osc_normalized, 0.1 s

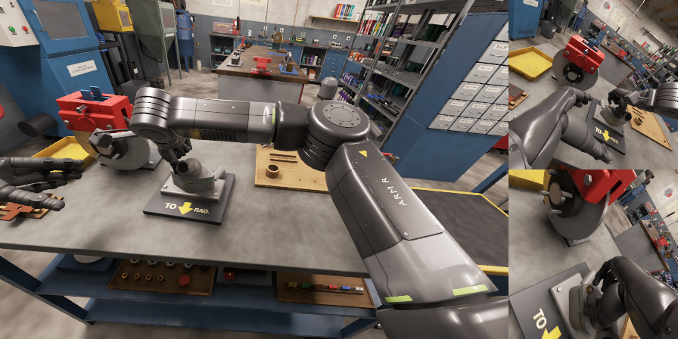R 636 -48 94, -1 -16 -99, 100 -4 0, 7, tips 17 30 107, 18 61 107, 6 44 68, -10 41 60, -22 40 55. L 533 136 184, -4 -93 -37, -100 1 9, 96, tips 15 12 123, 21 -106 124, 4 -106 125, -13 -107 122, -28 -104 102. Base. Head -26 28. Camera 189 -38 435, 68 -39 -63, -42 -90 10

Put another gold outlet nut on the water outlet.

[0.000, 0.000, 0.000, 0.000, 0.000, 0.000, 0.76, 0.000, 0.000, 0.000, 0.000, 0.000, 0.000, 0.000, -0.003, 0.008, 0.000, 0.000, 0.000, 0.000, 0.000, 0.000, 0.000, 0.000, 0.000, 0.000, 0.000, 0.000, -1.00, 0.000, 0.000, 0.000, 0.000, 0.000, 0.000, 0.000, 0.000, 0.000, 0.000, 0.000, 0.000, 0.000, 0.000, 0.000, 0.000, 0.000, 0.000, 0.000, 0.000]
